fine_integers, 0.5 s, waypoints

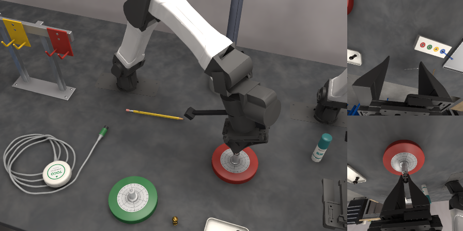R 282 57 74, 2 35 -94, -100 4 0, 13. L 397 294 111, -3 -3 -100, 0 100 -3, 75. Camera 814 34 827, -62 -15 -77, -22 97 -2
28201,5747,7381,-19800,20603,3566,1267,39663,29446,11125,41,-31138,473,7500

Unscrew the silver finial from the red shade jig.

28734,6047,7400,-29009,7688,5220,1061,39665,29442,11125,39,-31138,473,7500
